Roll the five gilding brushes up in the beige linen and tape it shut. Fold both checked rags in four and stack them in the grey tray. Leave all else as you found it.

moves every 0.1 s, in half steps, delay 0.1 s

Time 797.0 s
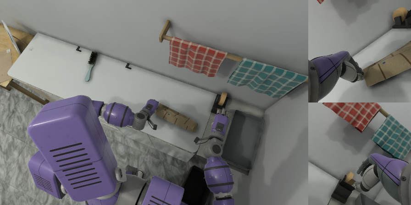C568 R565754328526577558531436571026t515526624i521567625m504567625r487568622e550725208 L480779348509597521460523411000t514458625i521448626m504449625r488449621e393718332

L497500494
hold
hold
hold
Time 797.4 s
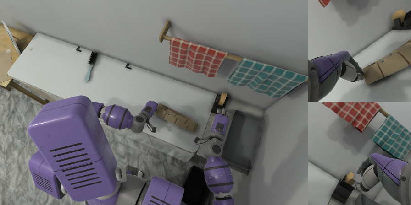C568 R565754328526577558531436571026t515526624i521567625m504567625r487568622e550725208 L479779347510597522460524412000t514458625i521448626m504450626r488449621e393719331

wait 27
L505500503498500502500t501497499i500502499m500500499
L507498507494500503500t501503500i500496500m500494500r499494501
L512496510490500504500t501511500i500489500m500491501r500488500
L516496511487500506500t500516500i500485501m500487500r500484500
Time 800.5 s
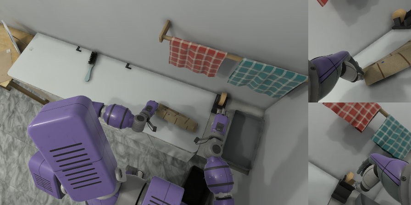C568 R565754328526577558531436571026t515526624i521567625m504567625r487568622e550725208 L480779348509597520460522411000t515458625i521448626m504449625r488448622e394718332

L518496511485500507500i500488500m500487500
L518498513485498507500e524482512
L517500513483498509500
L517502513483500509500
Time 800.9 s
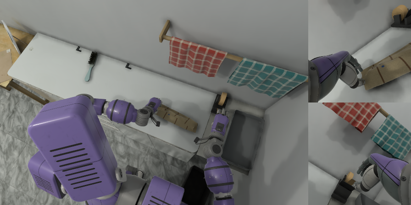C568 R565754328526577558531436571026t515526624i521567625m504567625r487568622e550725208 L483779350504599510460511409025t515473625i521433626m504433625r487432622e398715334

L515506514483500507500
L512508512483500507500
L508512509487500504500
L505516505492500503500
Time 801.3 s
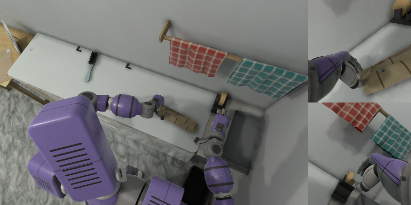C568 R565754328526577558531436571026t515526624i521567625m504567625r487568622e550725208 L487780353498600495460495409027t515474625i521433626m504432626r487432622e404713335

L500520502494500503500
L500520502
L500516502498500500500
L500510500
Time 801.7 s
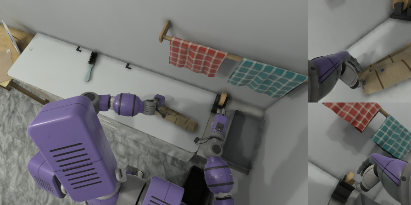C568 R565754328526577558531436571026t515526624i521567625m504567625r487568622e550725208 L487784353496600492460491409027t515474625i521433626m504432626r487432622e405714335

L500506500498500500500
hold
hold
L500502498502500500500t500495500i500505500m500503500r500503500
